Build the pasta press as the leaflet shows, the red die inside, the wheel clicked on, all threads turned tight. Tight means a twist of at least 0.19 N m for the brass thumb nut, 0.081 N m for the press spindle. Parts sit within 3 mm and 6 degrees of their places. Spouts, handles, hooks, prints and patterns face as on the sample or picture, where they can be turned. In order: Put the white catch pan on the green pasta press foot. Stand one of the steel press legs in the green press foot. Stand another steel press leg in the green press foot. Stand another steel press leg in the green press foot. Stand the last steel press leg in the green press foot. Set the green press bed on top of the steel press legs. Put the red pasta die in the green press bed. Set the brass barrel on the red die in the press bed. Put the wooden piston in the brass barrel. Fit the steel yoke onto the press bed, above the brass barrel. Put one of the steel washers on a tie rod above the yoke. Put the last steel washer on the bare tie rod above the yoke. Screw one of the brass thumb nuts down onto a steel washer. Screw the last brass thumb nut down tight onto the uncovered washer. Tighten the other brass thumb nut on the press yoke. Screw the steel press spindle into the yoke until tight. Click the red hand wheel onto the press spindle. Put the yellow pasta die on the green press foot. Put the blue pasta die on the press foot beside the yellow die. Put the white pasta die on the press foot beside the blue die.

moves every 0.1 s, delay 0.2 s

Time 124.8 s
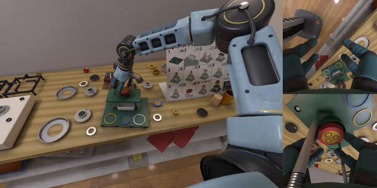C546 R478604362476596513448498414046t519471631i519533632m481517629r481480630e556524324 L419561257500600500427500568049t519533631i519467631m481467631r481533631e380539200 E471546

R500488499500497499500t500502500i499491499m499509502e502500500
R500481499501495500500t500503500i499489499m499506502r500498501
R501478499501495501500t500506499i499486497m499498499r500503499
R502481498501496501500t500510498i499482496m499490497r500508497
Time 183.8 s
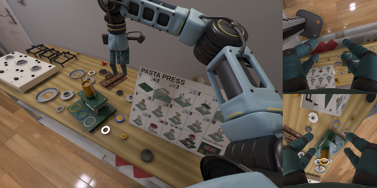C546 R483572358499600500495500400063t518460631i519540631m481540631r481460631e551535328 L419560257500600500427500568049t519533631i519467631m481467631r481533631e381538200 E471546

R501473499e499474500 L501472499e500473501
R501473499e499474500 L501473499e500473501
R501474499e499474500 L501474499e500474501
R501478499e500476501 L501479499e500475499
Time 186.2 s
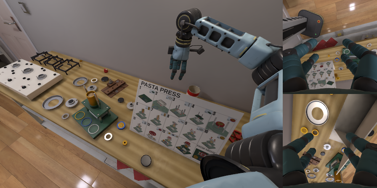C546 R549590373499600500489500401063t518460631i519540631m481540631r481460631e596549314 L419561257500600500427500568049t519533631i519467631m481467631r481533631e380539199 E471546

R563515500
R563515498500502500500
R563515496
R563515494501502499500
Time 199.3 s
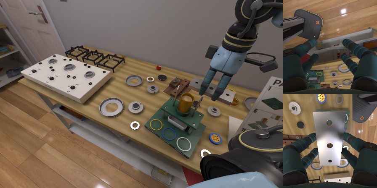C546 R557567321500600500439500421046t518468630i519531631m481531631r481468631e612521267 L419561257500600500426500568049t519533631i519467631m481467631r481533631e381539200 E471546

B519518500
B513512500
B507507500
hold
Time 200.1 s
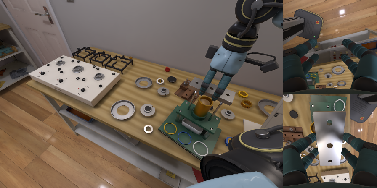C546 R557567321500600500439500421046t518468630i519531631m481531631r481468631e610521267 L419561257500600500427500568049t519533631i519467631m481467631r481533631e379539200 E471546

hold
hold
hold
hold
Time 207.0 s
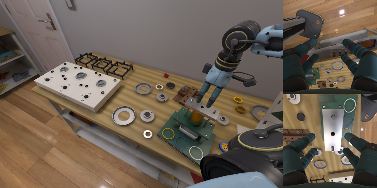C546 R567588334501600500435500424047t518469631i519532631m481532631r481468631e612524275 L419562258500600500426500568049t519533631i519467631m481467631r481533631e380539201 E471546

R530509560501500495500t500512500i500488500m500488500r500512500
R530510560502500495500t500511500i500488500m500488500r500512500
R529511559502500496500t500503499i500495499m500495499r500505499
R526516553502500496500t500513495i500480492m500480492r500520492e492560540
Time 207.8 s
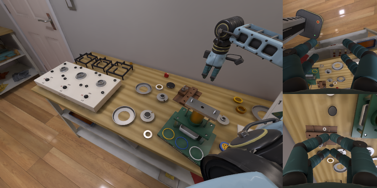C546 R587596372508600500436506424000t518492629i519506628m481507628r481493628e607557302 L419561257500600500426500568049t519533631i519467631m481467631r481533631e380539200 E471546

R505562514501500494500t500496502i500506503m500505502r500495502
R502565506502500495500t500505499i500493498m500492497r500508497
R501566501502500495500t500499501i500501501m500500501r500500501
R500562500t500507497i500489495m500489495r500511495
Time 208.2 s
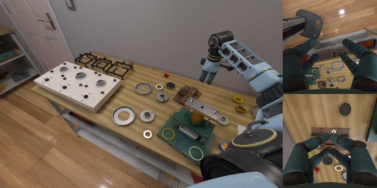C546 R591615380512599500435508424001t518491630i519508629m481508629r481492629e601570305 L419561257500600500426500568049t519533631i519467631m481467631r481533631e380539200 E471546

R500554499501500497500t500497501i500505502m500505502r500496502
R500541499m500505502
R500523499t500497502
R499509499
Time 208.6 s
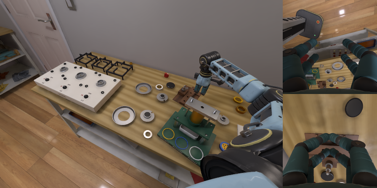C546 R591636380516599501436511424000t518491630i519507629m481508630r481492630e599576306 L419561257500600500426500568049t519533631i519467631m481467631r481533631e380539200 E471546

hold
hold
hold
R500505498
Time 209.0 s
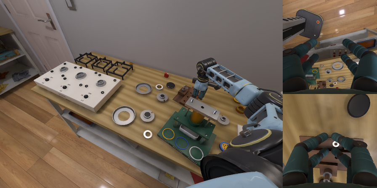C546 R591640381517599501436512424005t518489631i519510631m481511631r481490631e599577306 L419561257500600500426500568049t519533631i519467631m481467631r481533631e380539200 E471546

R500512497501501500500
R500517497
R500517498
R500513499
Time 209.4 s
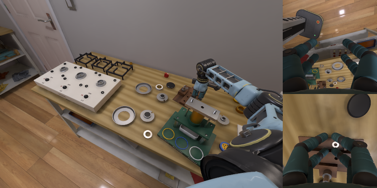C546 R591643380517599501435512425005t518489631i519511631m481511631r481490631e598578305 L419561257500600500426500568049t519533631i519467631m481467631r481533631e380539200 E471546

R500509499
R500505499
hold
R502500501
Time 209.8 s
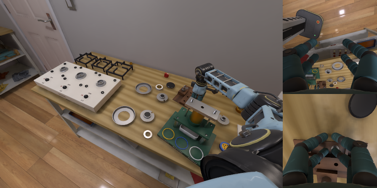C546 R591648380517599502435512425005t518489631i519511631m481511631r481490631e597580305 L419561257500600500426500568049t519533631i519467631m481467631r481533631e380539200 E471546

R505500505
R507500507m500501501
R508500507
R505499505
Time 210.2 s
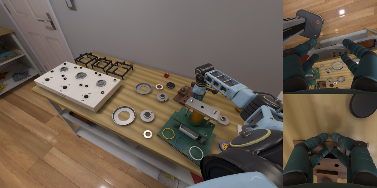C546 R592648381517599502435512425005t518489631i519511631m481511631r481490631e596581306 L419561257500600500426500568049t519533631i519467631m481467631r481533631e380539200 E471546

R503497502
R501490500
R500480499m500501501
R500464499
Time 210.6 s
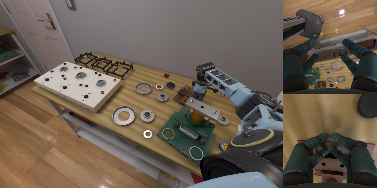C546 R594647383517599502435512425005t518489631i519511631m481511631r481490631e595580307 L419561257500600500426500568049t519533631i519467631m481467631r481533631e380539200 E471546

R500455499m500500499
R500463498m500499499
hold
hold
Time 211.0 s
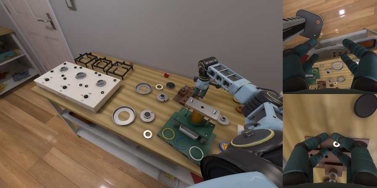C546 R594636383517599502435513425005t518489631i519511631m481511631r481490631e598575307 L419561257500600500426500568049t519533631i519467631m481467631r481533631e380539200 E471546

hold
hold
Rt500499500i500501501m500500501
R500499499t500492502i500508503m500508503r500491503
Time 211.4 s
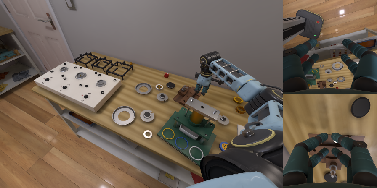C546 R594633383517599502435513425005t518489631i519511631m481511631r481490631e599575307 L419561257500600500426500568049t519533631i519467631m481467631r481533631e380539200 E471546

Rt500474505i500526505m500526505r500474505
Rt500460502i500543502m500543502r500456502
Rt500458498i500546498m500546498r500454498
Rt500470495i500533495m500533495r500467495
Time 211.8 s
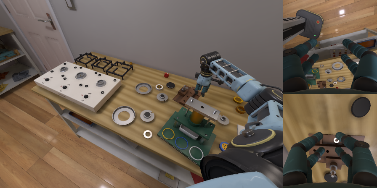C546 R594633383517599502435512425052t518464636i519533636m481533636r481467636e598575307 L419561257500600500427500568049t519533631i519467631m481467631r481533631e380539200 E471546

Rt500484496
hold
Rr500497499
R500498498500499500500t500505500i500495500m500495500r500506500
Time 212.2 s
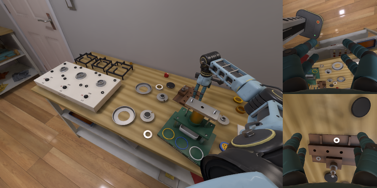C546 R594633383517599502435513425111t518435631i519564631m481565632r481435631e598575307 L419561257500600500426500568049t519533631i519467631m481467631r481533631e380539200 E471546

R500491498500494500500t500512500i500488500m500489500r500512500
R500484498500488500500t500512500i500488500m500489500r500512500
R499482498500479501500t500511500i500489500m500490500r500511500e507493496
R499484498499473501500t500511500i500489500m500490500r500511500
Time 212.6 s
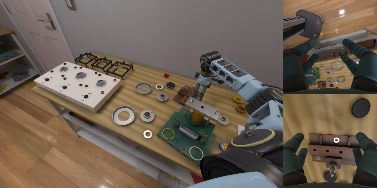C546 R594631383517599503440512421094t518445631i519555631m481556632r481445631e599573306 L419561257500600500426500568049t519533631i519467631m481467631r481533631e380539200 E471546

R499487498499469502500t500511494i500489495m500490498r500511495
R500488498499468502500t500511488i500489490m500490494r500511490
R500488497499468502500t500516483i500483483m500489487r500517483
R499489496499468502500t500514485i500485484m500484482r500514484
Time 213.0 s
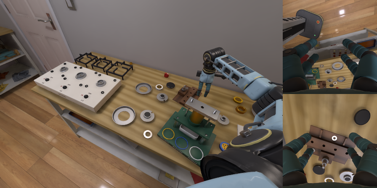C546 R593626383513599507470511405066t518459626i519542627m481544630r481458627e603570304 L419561257500600500427500568049t519533631i519467631m481467631r481533631e380539200 E471546

R498491495499468501500t499510490i500489488m500486485r500511488
R497495494499468501500t500508494i500492492m500490489r500508492
R497501494499468501500t500509498i500492496m500491494r500508496
R498506495498468501500t500510499i500491498m500492497r500509498
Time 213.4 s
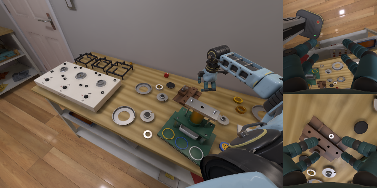C546 R593623382509599510508509401035t518475610i519526611m481528612r481474611e606564302 L419561257500600500426500568049t519533631i519467631m481467631r481533631e380539200 E471546

R499509497498468501500t500505500i500491499m500490499r500509499
R499510497498468501500t500504499i500494499m500494499r500506499
R499510498498468501500t500502500m500494500r500504500
R500510498498468501500t500504498i500496497m500496497r500504497
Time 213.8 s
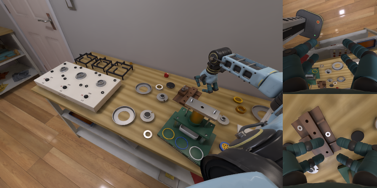C546 R592626381504599510544507411017t518484609i519517609m481518610r481483609e607563301 L419561257500600500427500568049t519533631i519467631m481467631r481533631e380539200 E471546

R499510498499468500500t500501500i500499500m500499500r500501500
R500510498499468500500m500499500
R500510498499468500500t500499501
R500510499498468500500
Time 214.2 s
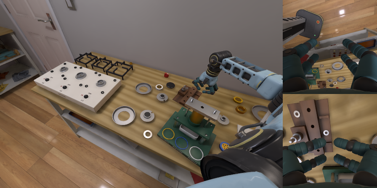C546 R592630381500600508575506434012t518486609i519515608m481515609r481485609e606565301 L419561257500600500427500568049t519533631i519467631m481467631r481533631e380539200 E471546

R500510499498468499500
R499510499499468499500
R499510498499468499500
R500510498499468499500
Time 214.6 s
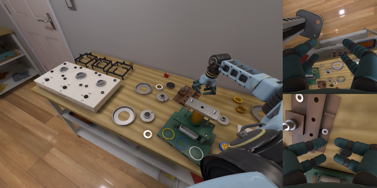C546 R592634381497600505594504467013t518485609i519515609m481515609r481485609e604568303 L419561257500600500426500568049t519533631i519467631m481467631r481533631e380539200 E471546

R500510498499468499500
R500510499499467499500
R499511499499467498500
R500510499499468498500
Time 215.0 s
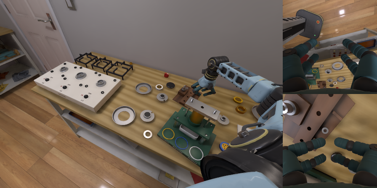C546 R592638381497600503600503505013t518485609i519515609m481515609r481485609e603571304 L419561257500600500426500568049t519533631i519467631m481467631r481533631e380539200 E471546

R500510499500468498500
R500510499500468498500
R500510499500468498500
R499510499500469498500
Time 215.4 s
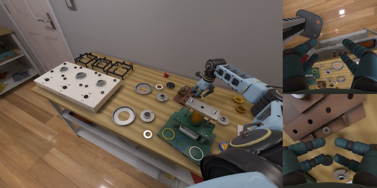C546 R592642381498600501591501542013t518485609i519515609m481515609r481485609e601574305 L419561257500600500426500568049t519533631i519467631m481467631r481533631e380539200 E471546

R499512498500472499500
R500514498500477499500
R500511499500485499500
hold
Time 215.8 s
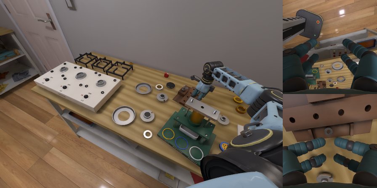C546 R592646381500600500571500571013t518485609i519515609m481515609r481485609e599575306 L419561257500600500426500568049t519533631i519467631m481467631r481533631e380539200 E471546

hold
R500499498
hold
hold
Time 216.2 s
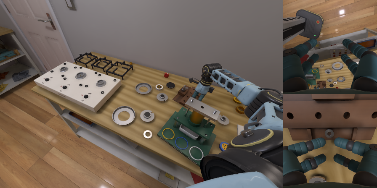C546 R592648381500600500566500575013t518485609i519515609m481515609r481485609e599576306 L419561257500600500426500568049t519533631i519467631m481467631r481533631e380539200 E471546

R500507499
R499514499
R499516499
R499513499
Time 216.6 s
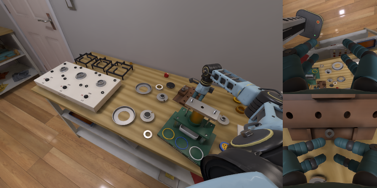C546 R592650381500600500566500575013t518485609i519515609m481515609r481485609e598577306 L419561257500600500426500568049t519533631i519467631m481467631r481533631e380539200 E471546

R500510499
R500508499
hold
hold
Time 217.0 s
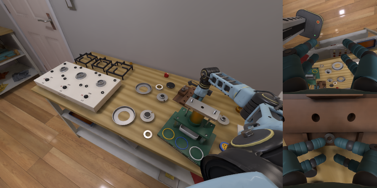C546 R592654381500600500566500575013t518485609i519515609m481515609r481485609e596579307 L419561257500600500427500568049t519533631i519467631m481467631r481533631e380539200 E471546

hold
R500500499t500505500i500495500m500495500r500505500
hold
Rt500501500i500499500m500495500r500505500
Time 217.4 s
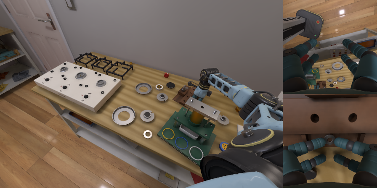C546 R592655381500600500566500575011t518486609i519514609m481514609r481486609e596580307 L419561257500600500426500568049t519533631i519467631m481467631r481533631e380539200 E471546

Rt500498500i500501500m500495500r500505500
Rm500495500r500505500
Rm500495500r500505500
Rt500502500i500498500m500499499r500501499
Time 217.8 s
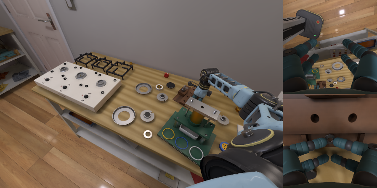C546 R592655381500600500566500575010t518487609i519513609m481508609r481492609e596580307 L419561257500600500426500568049t519533631i519467631m481467631r481533631e380539200 E471546

Rt500503498i500496498m500498497r500502497
Rt500503498
Rt500503499i500496498m500497498r500503498
hold
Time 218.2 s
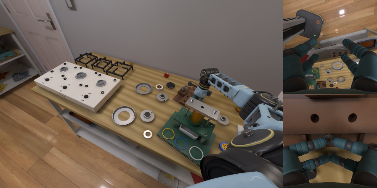C546 R592655381500600500566500575008t518488609i519513609m481506608r481493608e596580307 L419561257500600500427500568049t519533631i519467631m481467631r481533631e380539200 E471546

hold
R500492498
R500483498500499500500
R499470496500495500500
R499460493500489500500
R498451487500484501500
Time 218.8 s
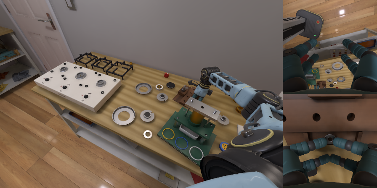C546 R592650380500600500565500576008t518488609i519513609m481506608r481494608e598577306 L419561257500600500426500568049t519533631i519467631m481467631r481533631e380539200 E471546

R498446481500480500500
R496444473500479500500
R493447466499477500500
R491451459499477500500
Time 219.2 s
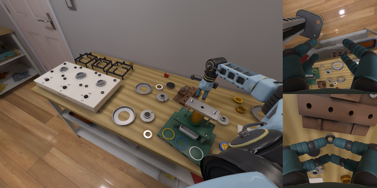C546 R591633375501600501548498588008t518488609i519513609m481506608r481494608e607562301 L419561257500600500426500568049t519533631i519467631m481467631r481533631e380539200 E471546

R491456453498477501500
R492458450498479501500
R493460449498479501500
R494460449499478501500
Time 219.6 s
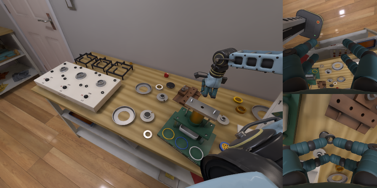C546 R588617361501600501522499598008t518488609i519513609m481506608r481494608e608532293 L419561257500600500427500568049t519533631i519467631m481467631r481533631e380539200 E471546

R493461450499478501500
R493461450499478501500
R492461450498478500500e504486449
R492464450498478500500e511503446
